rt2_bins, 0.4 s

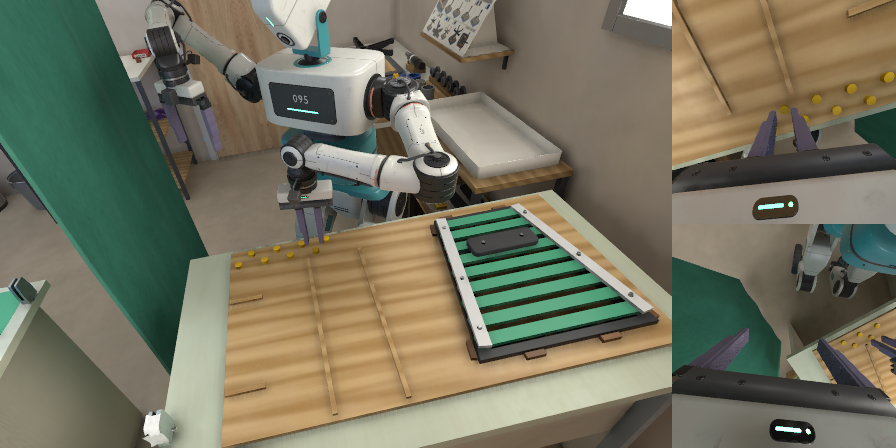R 311 -250 266, 0 0 -100, 0 100 0, 128. L 342 117 62, 0 0 -100, 50 -87 0, 27. Base. Camera 929 592 724, -64 -43 -64, -49 87 -10

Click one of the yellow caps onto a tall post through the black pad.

0 128 128 128 128 128 128 0 128 128 114 128 128 128 201 128 128 128
